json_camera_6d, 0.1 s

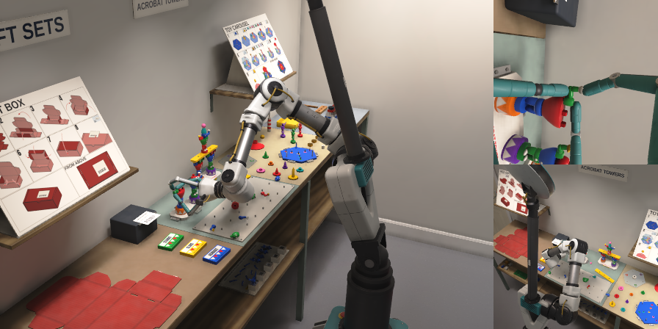R -281 93 2017, -90 3 44, -2 -100 3, 20, tips 0 -17 166, 14 8 167, -14 8 167. Camera 1002, 0 -91 -40
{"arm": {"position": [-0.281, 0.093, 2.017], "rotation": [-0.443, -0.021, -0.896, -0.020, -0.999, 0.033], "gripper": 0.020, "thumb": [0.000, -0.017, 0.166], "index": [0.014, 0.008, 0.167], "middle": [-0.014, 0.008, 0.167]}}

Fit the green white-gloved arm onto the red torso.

{"arm": {"position": [-0.281, 0.093, 2.017], "rotation": [-0.443, -0.021, -0.896, -0.020, -0.999, 0.033], "gripper": 0.020, "thumb": [0.000, -0.018, 0.166], "index": [0.014, 0.008, 0.167], "middle": [-0.014, 0.007, 0.167]}}
